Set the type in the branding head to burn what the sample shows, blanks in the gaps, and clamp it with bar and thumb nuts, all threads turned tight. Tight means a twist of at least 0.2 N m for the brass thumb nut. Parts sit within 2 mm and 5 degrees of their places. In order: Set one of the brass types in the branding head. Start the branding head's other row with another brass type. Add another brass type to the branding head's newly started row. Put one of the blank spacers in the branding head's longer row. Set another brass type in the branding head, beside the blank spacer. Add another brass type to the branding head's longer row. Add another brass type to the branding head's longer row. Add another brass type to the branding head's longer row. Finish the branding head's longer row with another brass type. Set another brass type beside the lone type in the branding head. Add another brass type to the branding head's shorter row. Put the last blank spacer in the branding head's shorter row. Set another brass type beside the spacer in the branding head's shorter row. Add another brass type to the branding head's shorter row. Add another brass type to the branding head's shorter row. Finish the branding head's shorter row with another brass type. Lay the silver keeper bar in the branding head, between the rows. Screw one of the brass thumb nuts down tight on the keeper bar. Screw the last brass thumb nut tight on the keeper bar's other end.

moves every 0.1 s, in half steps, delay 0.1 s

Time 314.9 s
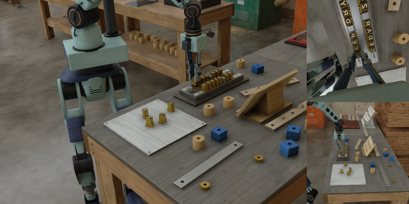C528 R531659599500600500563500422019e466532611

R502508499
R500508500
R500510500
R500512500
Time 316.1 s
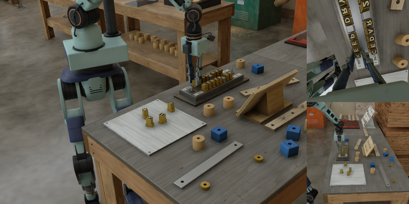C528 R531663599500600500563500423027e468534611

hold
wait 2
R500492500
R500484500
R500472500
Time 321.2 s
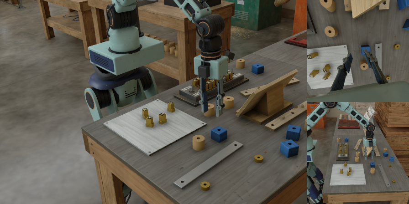C528 R536653516502600496574496433045e487535573

R452502380496508499500
R451502383496508499500
R451502383496508499500
R450504381498506499500
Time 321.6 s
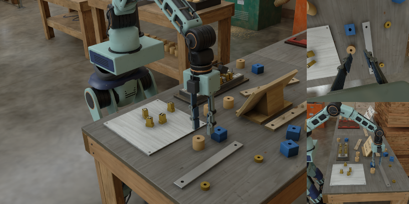C528 R526654490502600495570495429045e483547561

R453510384498506499500
R460522401
R466536416496504501500
R481546445
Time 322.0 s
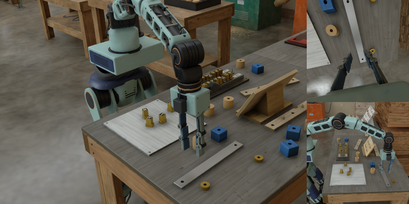C528 R516656466502600495567495426045e482568549

R493550475
R500534494
R501514498
hold
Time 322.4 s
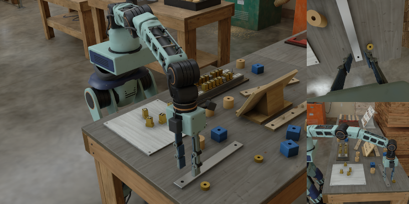C528 R513665459502600494566495426045e483583545

R502502499
hold
hold
hold
R499508502
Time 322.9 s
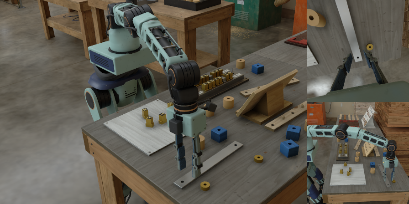C528 R513666459502600493566494426045e483583545

R496516507502500499500
R495516505
R498514501
R502518499
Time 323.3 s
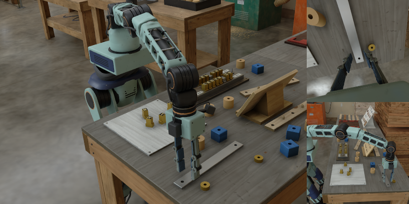C528 R512669459502600494566494425045e482582545

R502524499
R500518500
R500508500
hold
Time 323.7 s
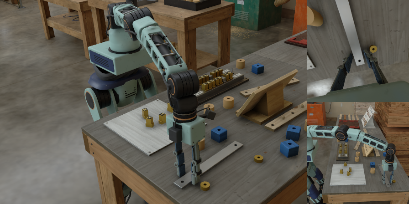C528 R512673459502600494566495425045e483585545

hold
R500500500500500500460
R500500500500500500460
R500500500500500500460
R500500500500500500466
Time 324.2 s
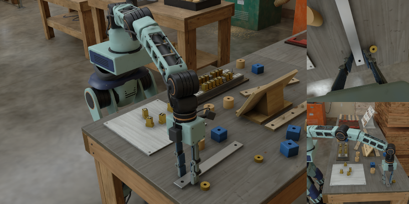C528 R512673459502600494566495425034e483585545

hold
hold
hold
hold
